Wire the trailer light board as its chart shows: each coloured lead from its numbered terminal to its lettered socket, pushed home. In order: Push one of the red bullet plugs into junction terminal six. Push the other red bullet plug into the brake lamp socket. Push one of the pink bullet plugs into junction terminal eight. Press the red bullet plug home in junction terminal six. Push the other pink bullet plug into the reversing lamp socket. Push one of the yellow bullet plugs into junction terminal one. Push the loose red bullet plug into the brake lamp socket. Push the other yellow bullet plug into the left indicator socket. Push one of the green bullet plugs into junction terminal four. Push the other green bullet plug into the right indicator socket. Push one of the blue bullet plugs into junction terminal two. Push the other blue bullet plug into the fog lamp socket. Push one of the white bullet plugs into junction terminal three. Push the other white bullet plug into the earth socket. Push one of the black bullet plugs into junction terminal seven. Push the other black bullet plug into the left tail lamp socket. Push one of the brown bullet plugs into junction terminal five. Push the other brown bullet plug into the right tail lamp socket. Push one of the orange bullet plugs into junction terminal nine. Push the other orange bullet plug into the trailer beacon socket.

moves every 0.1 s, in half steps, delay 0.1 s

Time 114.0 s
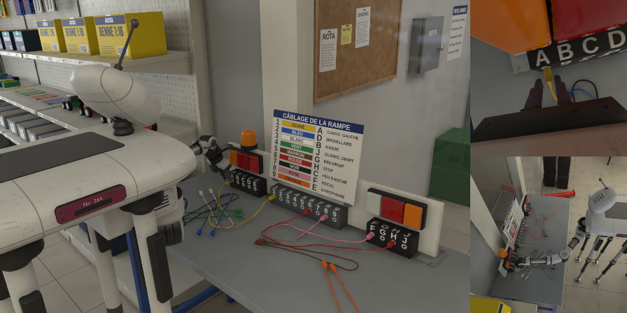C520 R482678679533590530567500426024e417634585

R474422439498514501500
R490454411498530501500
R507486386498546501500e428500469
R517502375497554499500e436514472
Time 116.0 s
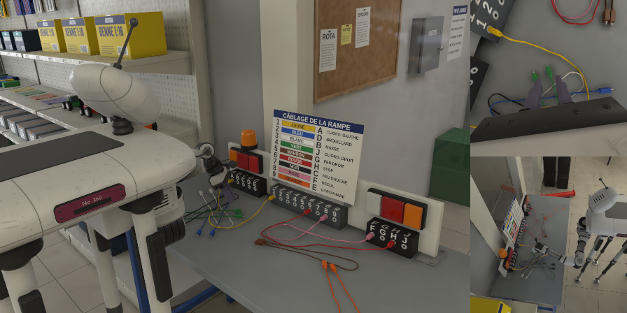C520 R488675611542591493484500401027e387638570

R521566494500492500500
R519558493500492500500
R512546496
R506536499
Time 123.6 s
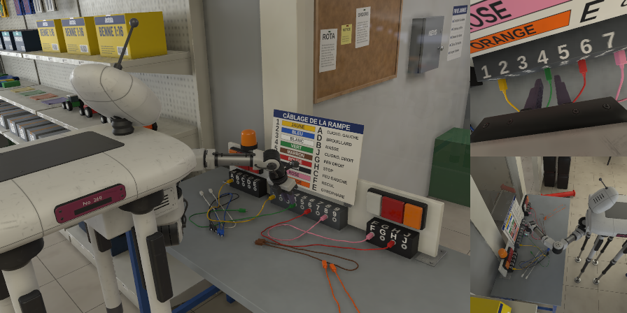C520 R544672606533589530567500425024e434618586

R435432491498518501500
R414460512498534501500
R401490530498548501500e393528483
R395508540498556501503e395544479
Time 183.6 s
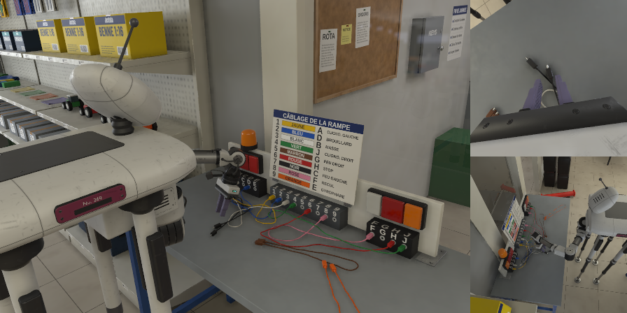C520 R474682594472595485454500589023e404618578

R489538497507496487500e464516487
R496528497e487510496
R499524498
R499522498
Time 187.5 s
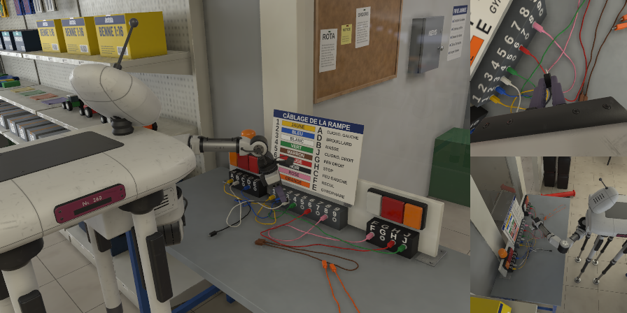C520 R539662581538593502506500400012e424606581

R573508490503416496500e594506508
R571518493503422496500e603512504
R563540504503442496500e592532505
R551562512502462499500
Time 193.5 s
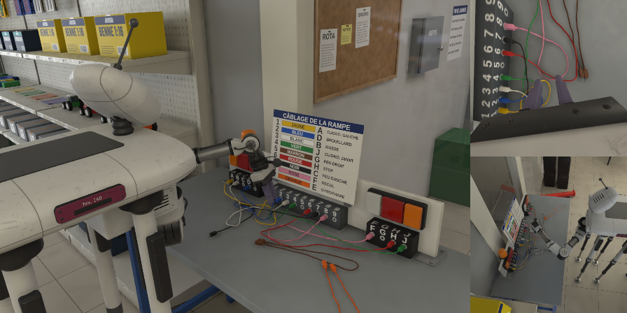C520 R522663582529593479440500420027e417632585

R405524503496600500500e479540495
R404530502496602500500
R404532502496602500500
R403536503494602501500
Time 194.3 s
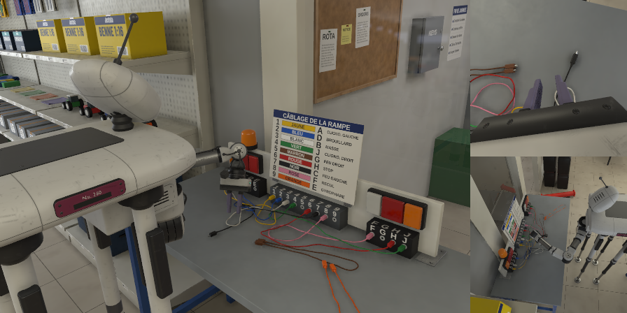C520 R486674583484591463408500540027e408625581

R439522504496566502500e482478487
R467514501498538501500
hold
hold
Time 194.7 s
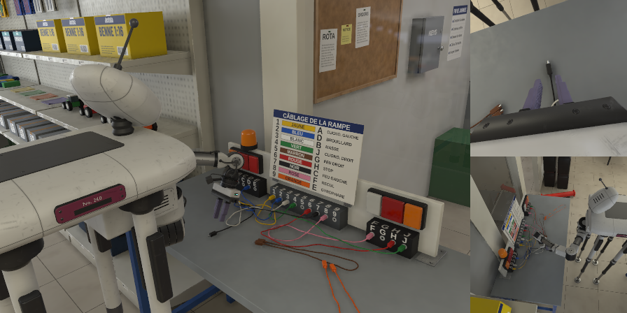C520 R473680583467591473436500577027e405615578

hold
hold
hold
R492516493
R482534487
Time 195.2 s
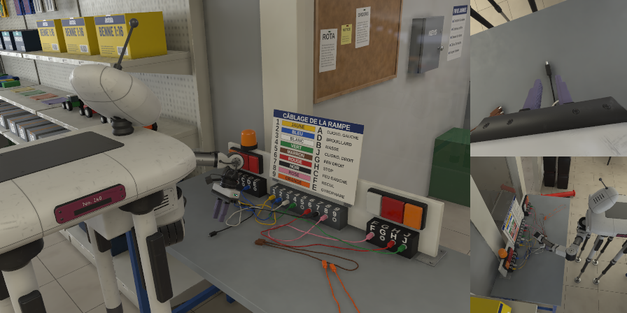C520 R473680583467591473437500577027e404615578

R478542484
R482540487e485514497
R488538490e490512498
R495534494e494514501
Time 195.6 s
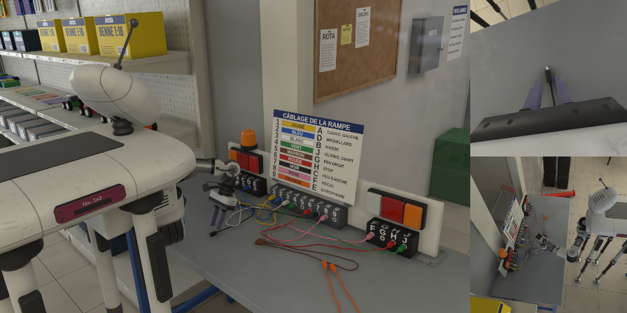C520 R470687580467590473437500577027e402618577

R498526496e499514503
R499518498
hold
R500504500
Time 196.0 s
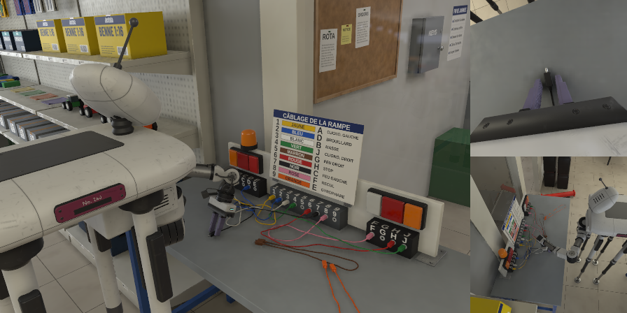C520 R469693579467591473437500577027e401621578

R500502500500500500473
hold
hold
hold
hold
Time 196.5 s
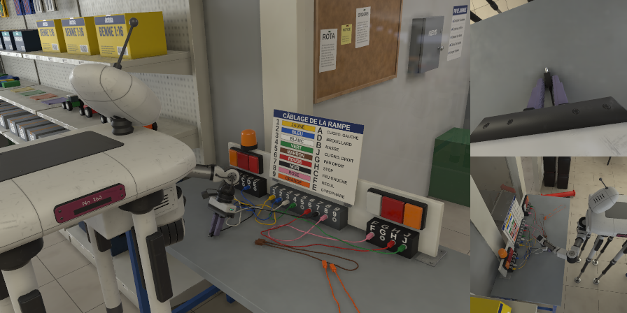C520 R469693579467591473437500577013e401621578

hold
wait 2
R501468502500498500500
R501436506500492500500e493468490
R504420525500472500500e494458488
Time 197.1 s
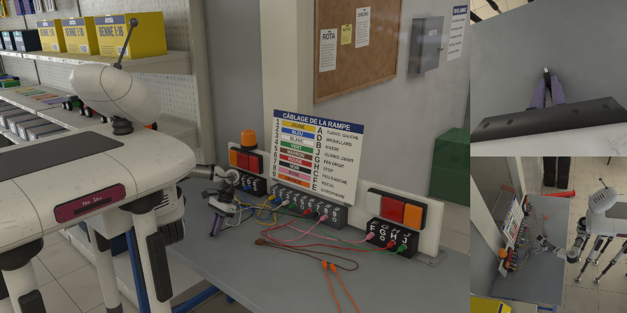C520 R469691579467591473436500577012e401620577

R508428543500448500500e494464488
R512446559498428501500e495478491
R514460567498420501500e495488494
R514468571501416502500e495490496
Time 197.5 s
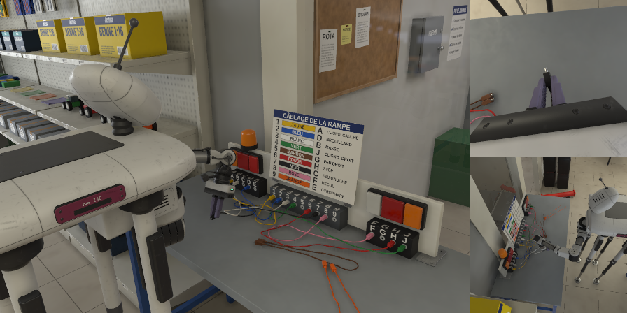C520 R470676587478591464415500553012e400613575

R515470573501412502500e495488494
R515472573501410502500e491488491
R516472575500408500500e488490490
R517474577502406499500e488488490
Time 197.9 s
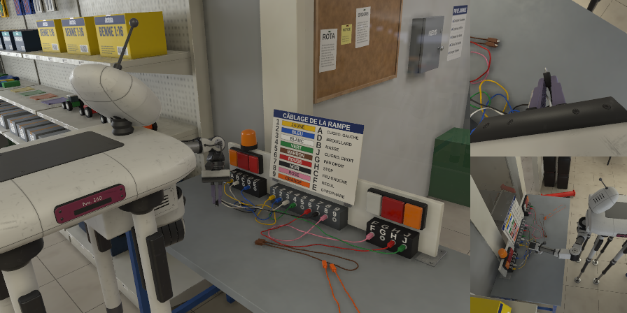C520 R473670602502590457400499494012e399611574

R516476579502404499500e481500489
R516480579502404499500e481510494
R518484579500404500500e485500492
R518490579500404500500e490486489
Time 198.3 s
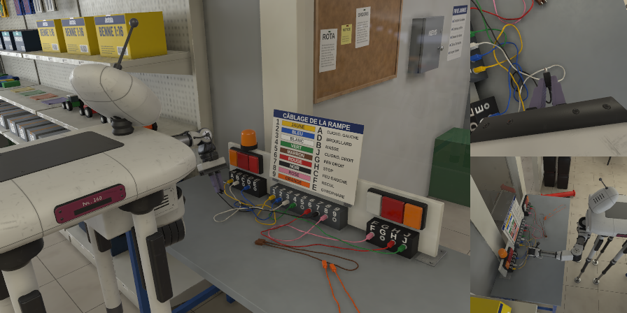C520 R477665618529590468425500433012e396611572

R518492579503406501500e488494490
R517496577503406501500e495494496
R516498575502408499500
R515500573502410499500e508482498
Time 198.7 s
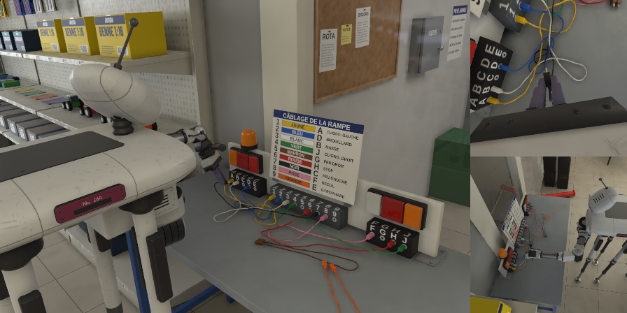C520 R480663634543590492483500402012e394610571

R516500571503414501500e516488505
R518508571503416501500e527494513
R522520570503424501500e536506522
R525544559503444501500e539522527
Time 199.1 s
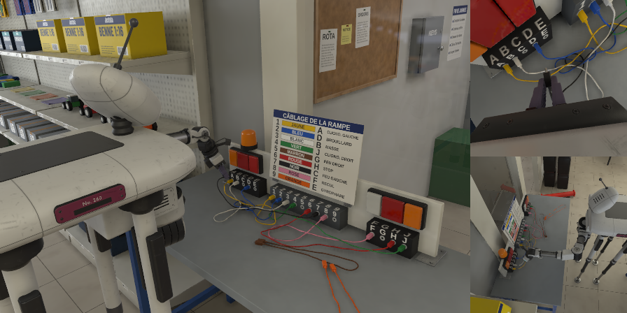C520 R483663649540590518543499410012e398607572

R528564546501466502500e541528528
R525572532501484502500e536534527
R525566523e528532519
R522560516e524530517
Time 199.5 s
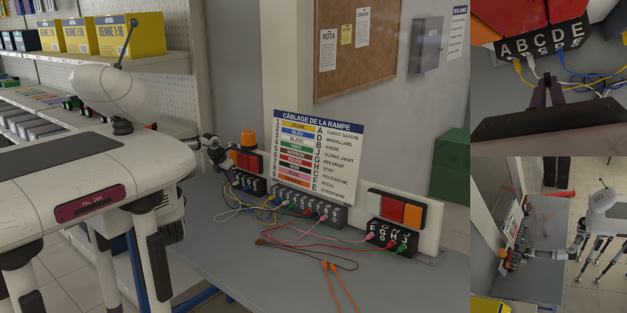C520 R488674659533590529567500426012e405612577

R518550513
R511532508
hold
hold
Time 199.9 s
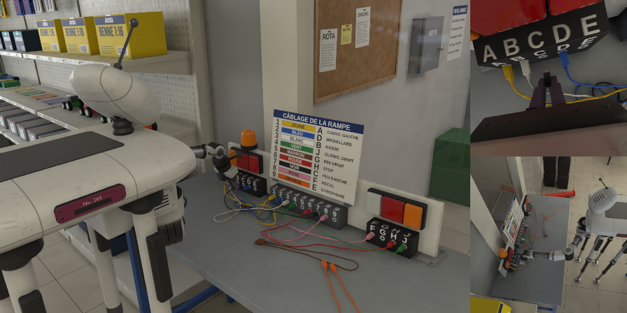C520 R492684662533590529567500426012e410618581

hold
hold
R508498507
R516496514
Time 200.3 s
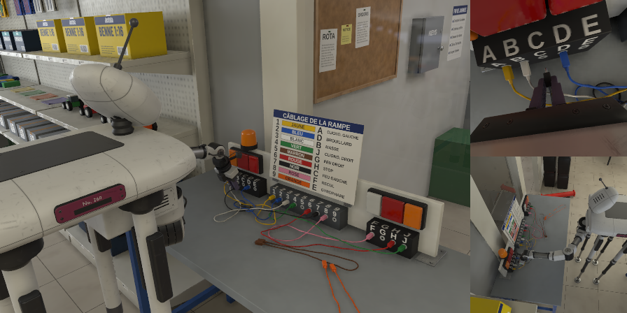C520 R492684662533590530567500426012e410618581

R519498515
R514500513
R510500511
R509500509
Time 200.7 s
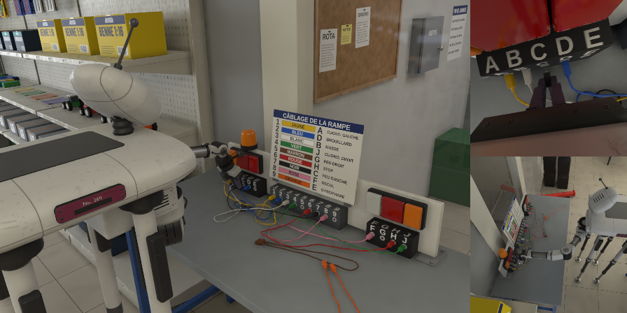C520 R495683665533590529567500426012e414619582

R509500509
R511498508
hold
hold
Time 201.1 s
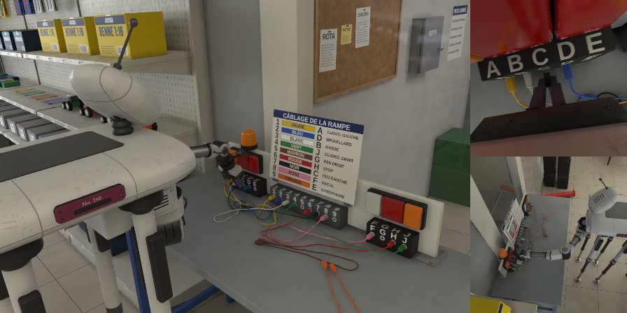C520 R496683666532590529567500426012e416620583

hold
R508500507
R511500508
R513500512
R515500512
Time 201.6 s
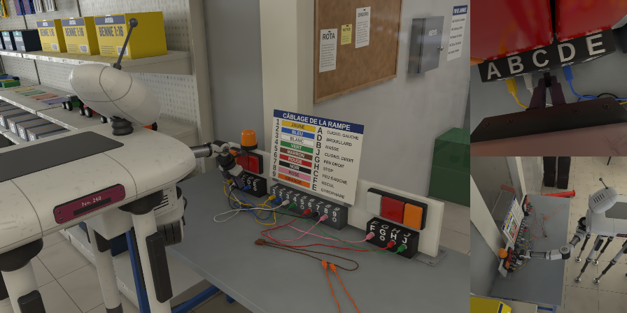C520 R496683666532591528567500426012e417621583

hold
hold
R504500503
R500500500e491492496
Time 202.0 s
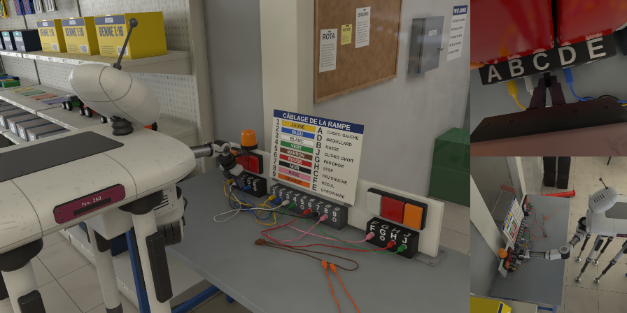C520 R497683667532590529567500426012e418621584

R499500498
hold
hold
R499500498500500500512
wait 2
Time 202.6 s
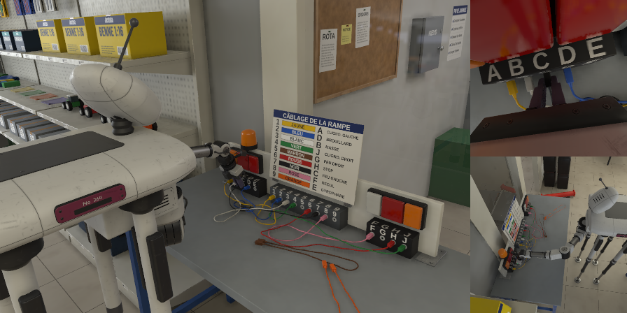C520 R497684667533590530567500426012e417620583

hold
hold
hold
R497494499
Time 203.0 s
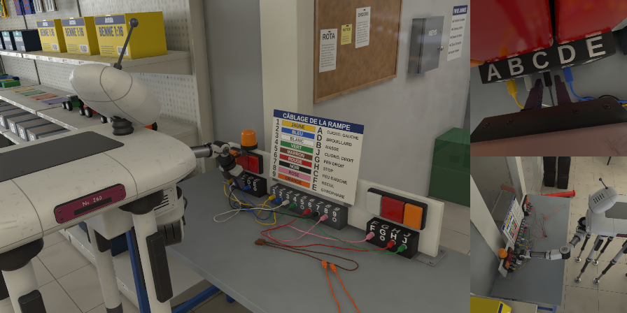C520 R497684667533590530567500426024e417620583

R488468490
R477436480
R468410472500502500500e460444473
R466406464499508498500e456446471
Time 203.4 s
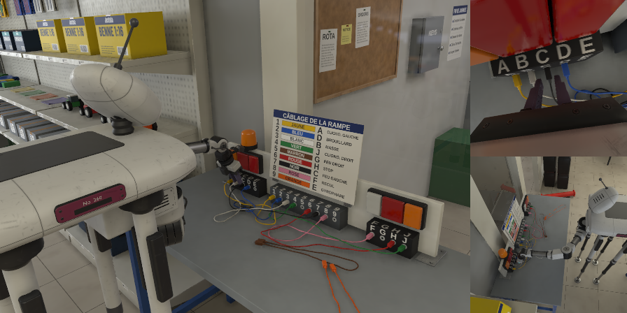C520 R494675664533590530567500426024e414617582

R483428444499532498500e457470477
R507458425498558501500
R525484413498578501500
R533498411498586501500e490538507
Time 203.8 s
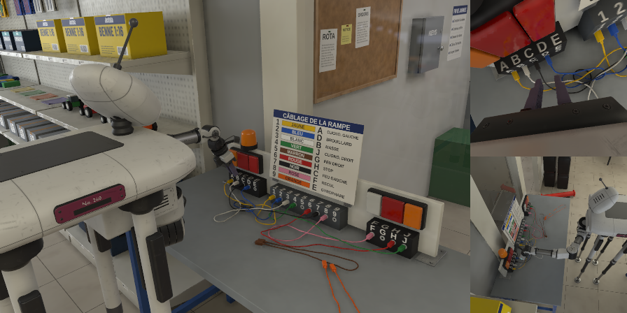C520 R492662652539590520545501410024e405610576

R538508411497590499500e505542513
R540508410497592499500e521538519
R539508408497592499500e531532520
R539506408498592501500e540526520
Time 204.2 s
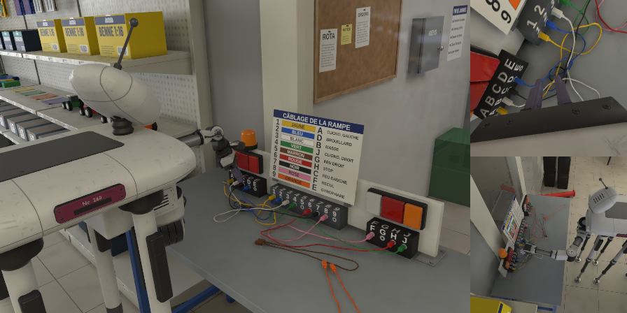C520 R499663634543590493483500401024e405618578

R539506408498594501500e548522520
R539508408498594501503e555516519
R540508406498594501500e565516521
R540506406500594500500e568514519
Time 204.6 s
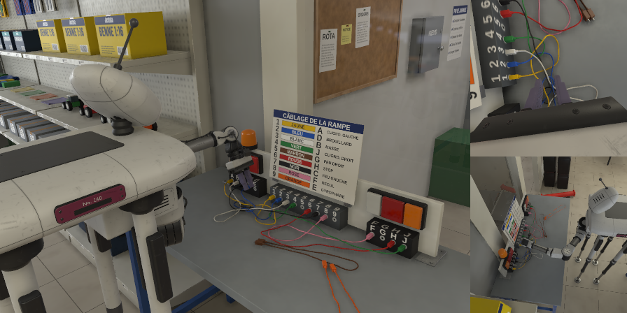C520 R507664615529590468427500432025e414622583

R540506406500596500500e573512516
R539506404498596501500e578504512
R540506403498596501500e583502509
R540506403500598500500e584480502
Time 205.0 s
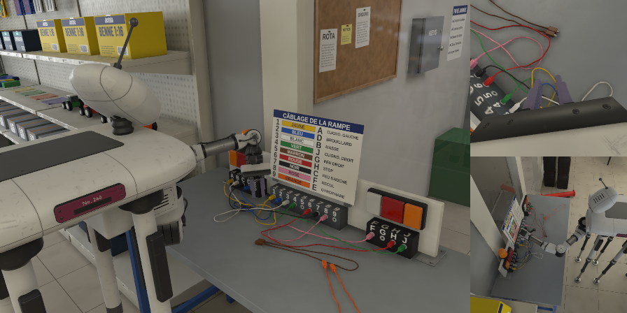C520 R516666593499590457400500502027e432624586

R540506403499598498500e586448492
R538506402500600500500e589444486
R540504401500600500500e593448480
R541506400498600501500e596468478
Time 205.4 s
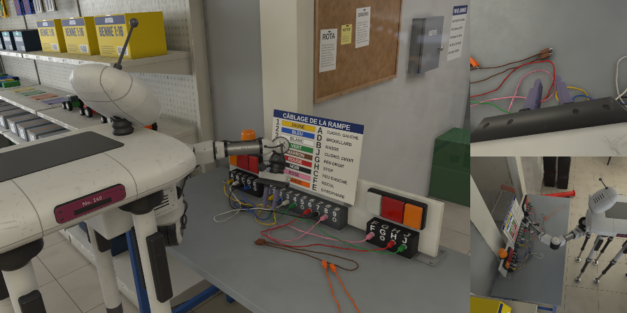C520 R523667575474591466420500559027e446617585

R543506400497602499500e598490477
R542506398499602498500e597504475
R542506398499602498500e596504469
R541506400500600500500e594502464
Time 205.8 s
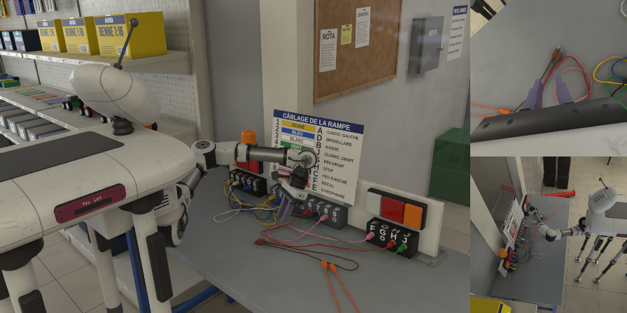C520 R532668555458591491479500598027e466613581

R537506414500586500500e578500465
R528504432499566498500e557500471
R515502463497538499500e529500483
hold
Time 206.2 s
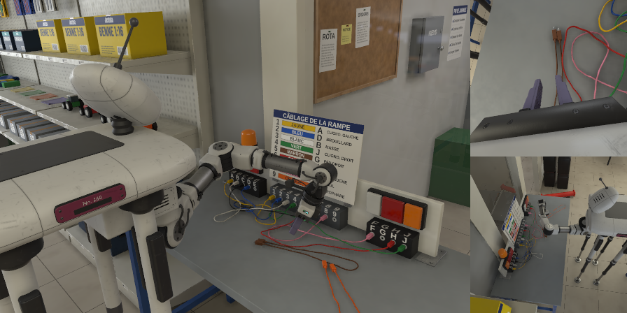C520 R539670538460591515534500594027e482613574

R500500500
hold
hold
B500505500
B500513500
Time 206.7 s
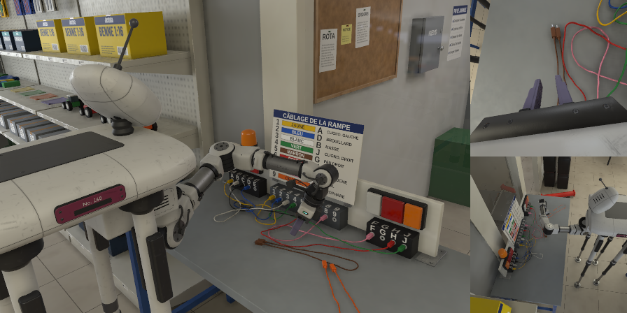C520 R539670538461591515536500593027e483613573

B501523500
B501530500
B502536500
B502538500
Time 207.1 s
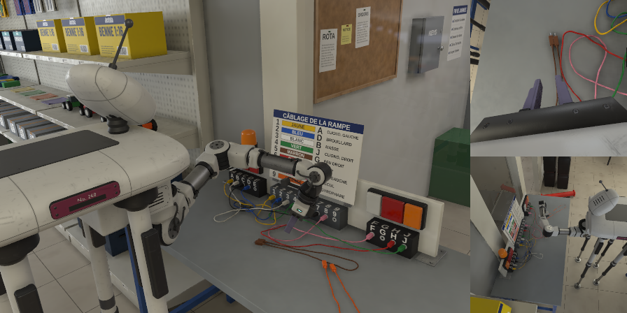C520 R533670545461591515536501593027e475613582

B501538500
B501534500
B501528500
B501520501
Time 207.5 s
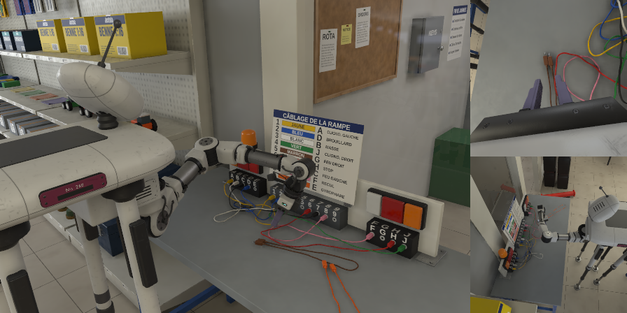C520 R524670555461591515536501593027e468613591

B500511501
hold
hold
hold
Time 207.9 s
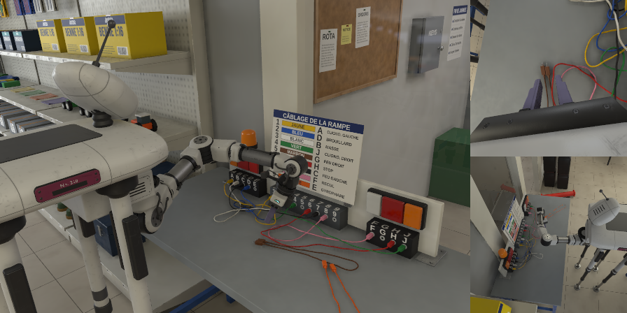C520 R520670560461591515536501593027e464613595

hold
hold
hold
R499506498499500498493
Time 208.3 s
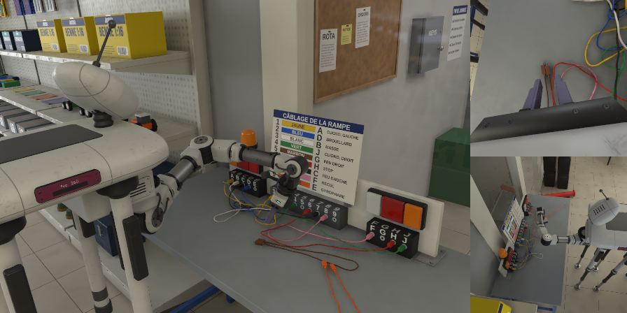C520 R520670560461591515536501593027e464613595

R493532490495504487500
R486562480491508478500
R483576480491508478500e463538528
R485574483492504484500e471536522
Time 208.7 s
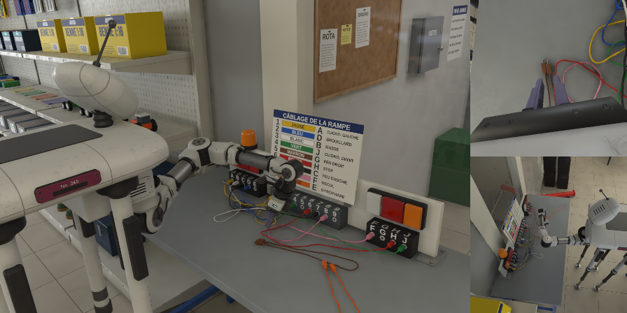C520 R519676558468594513539500592020e460617598

R491556491495502491500e482526514
R496536497
R500524500499500498500
R498520501
